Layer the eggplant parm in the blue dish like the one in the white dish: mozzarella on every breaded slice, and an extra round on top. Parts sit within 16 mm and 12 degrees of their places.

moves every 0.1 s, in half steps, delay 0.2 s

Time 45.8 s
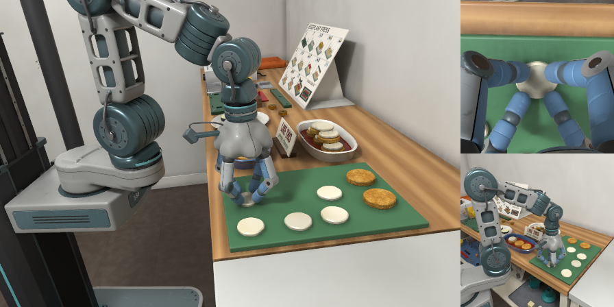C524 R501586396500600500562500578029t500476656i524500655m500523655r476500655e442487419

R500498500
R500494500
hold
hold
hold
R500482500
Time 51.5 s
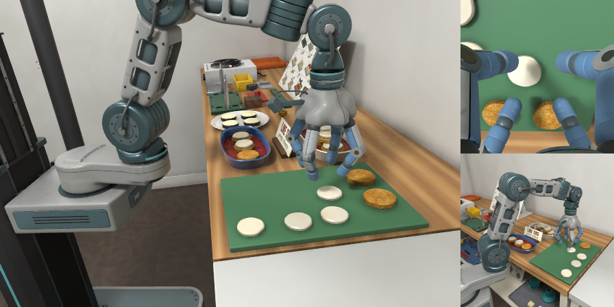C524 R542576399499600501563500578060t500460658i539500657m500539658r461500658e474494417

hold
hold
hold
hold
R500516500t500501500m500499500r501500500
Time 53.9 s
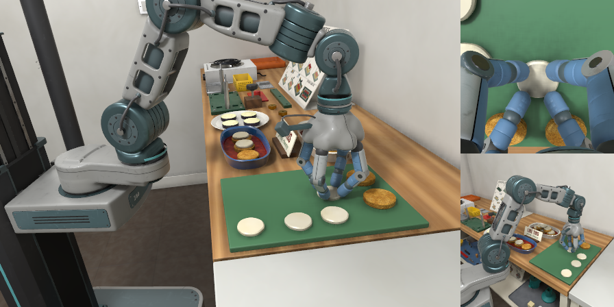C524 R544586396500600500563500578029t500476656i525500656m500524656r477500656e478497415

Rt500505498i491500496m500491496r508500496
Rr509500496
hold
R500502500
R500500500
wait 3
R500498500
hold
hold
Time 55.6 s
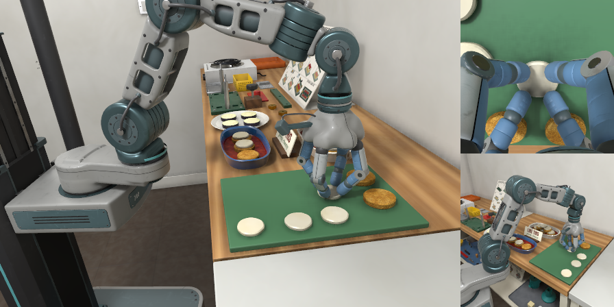C524 R544585396500600500563500578028t500476656i524500656m500523656r477500656e478496415

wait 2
R498484501
R495466506
R486454521
R471452540
R452462563
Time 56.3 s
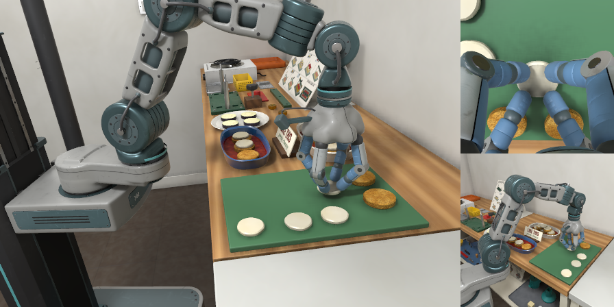C524 R543581396500600500563500578028t500476656i524500656m500523656r477500656e476496415

R438478578
R432492586
R431498588
R431500588
R431500588
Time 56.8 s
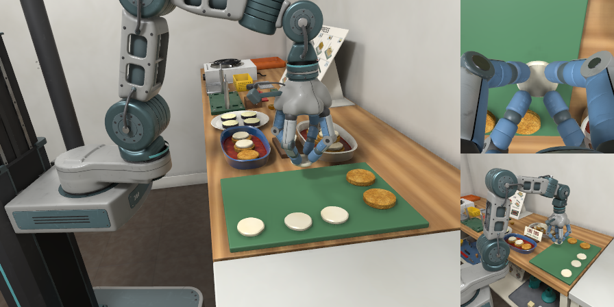C524 R531573413501600500563500578028t500476656i524500656m500523656r477500656e462489425

R433500588e436494538
R434502585e440498535
R440508577
R450514563
R465518544
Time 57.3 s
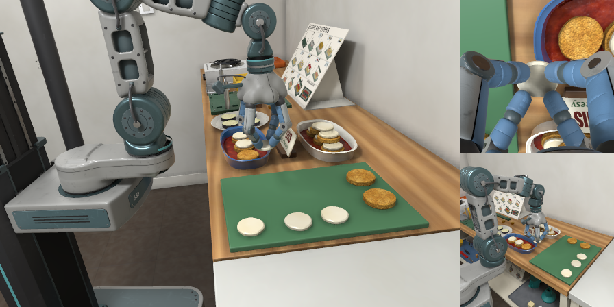C524 R513573436501600500563500578028t500476656i524500656m500523656r477500656e443486435

R479520527
R491514511
hold
hold
hold
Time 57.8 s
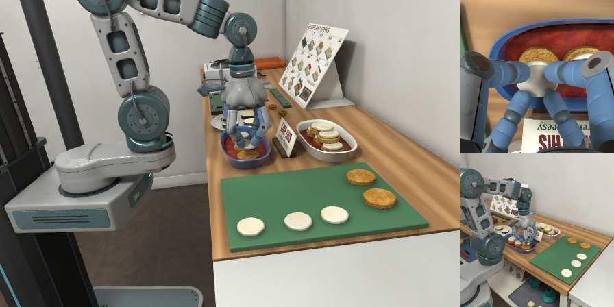C524 R505578447500600500563500578028t500476656i524500656m500523656r477500656e437487438

R502514499
R502528499
R500530500
R500520500r508500497
Rt500502499i495500498m500495498r504500498
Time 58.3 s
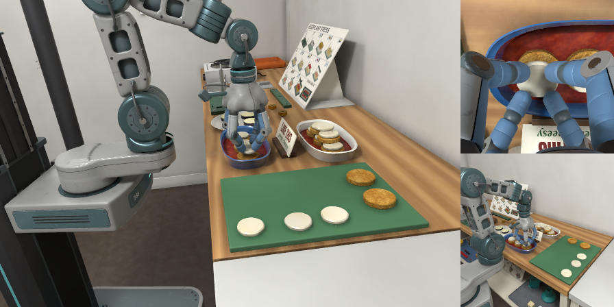C524 R505581447500600500563500578028t500476656i524500656m500523656r477500656e439487438

R500502500t500496500i502500500m500502500r497500500
Rt500493501i507500501m500507501r492500501
Rt500492502i508500502m500509502r491500502
hold
Rt500498501i503500501m500503501r497500501
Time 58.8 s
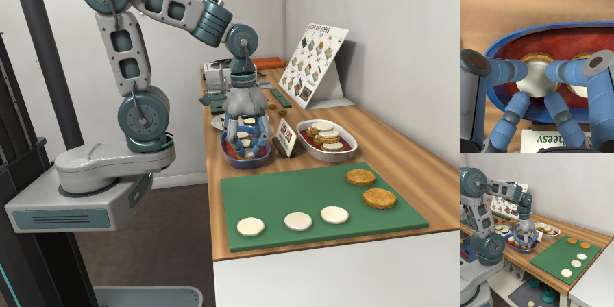C524 R505583447500600500563500578036t500472656i527500656m500527656r473500656e440487438

hold
hold
R500484500t500489500i512500500m500512500r488500500
R503468497t500486500i514500500m500514500r486500500
R517458480
R534460462
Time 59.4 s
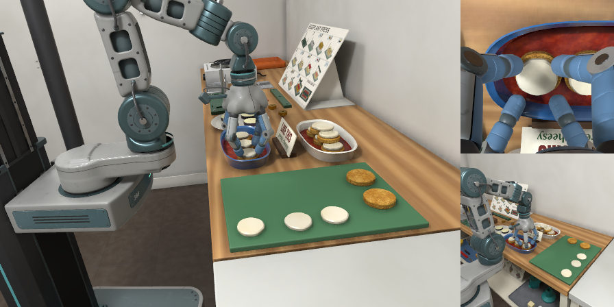C524 R505581447500600500563500578054t500463658i536500658m500536658r464500658e440487438

R556470443
R569482433
R579494430
R584498432
R586500438
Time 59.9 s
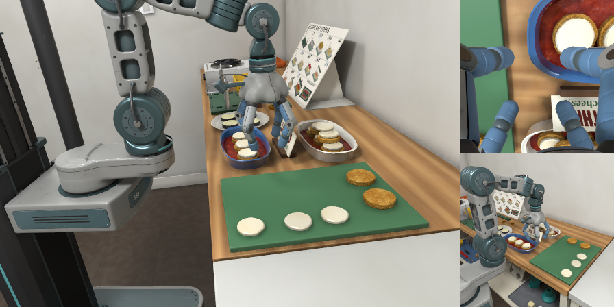C524 R518573434500600500562500578072t500454658i545500658m500545658r455500658e447486435

R588500439
R592500445
R593502448
R595504454
R594508459
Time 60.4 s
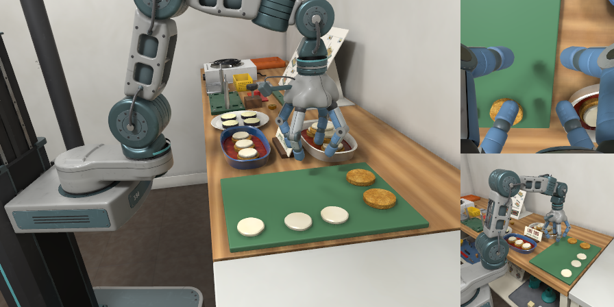C524 R541573418499600500562500578072t500454658i545500658m500545658r455500658e469491427

R584518468
R568528477
R545530488
R524528495
R508518500
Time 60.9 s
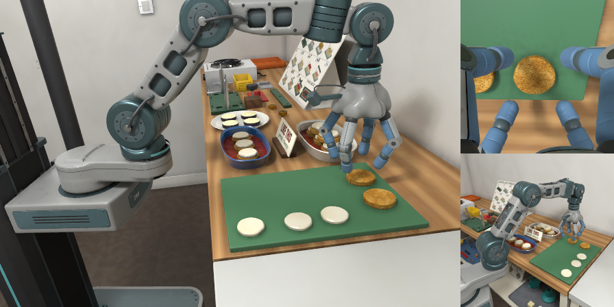C524 R562578409499600500563500578072t500454658i545500658m500545658r455500658e490504421

hold
R501500502
hold
hold
R500514500t500502500i499500500m500499500r501500500
R502526499t500501500
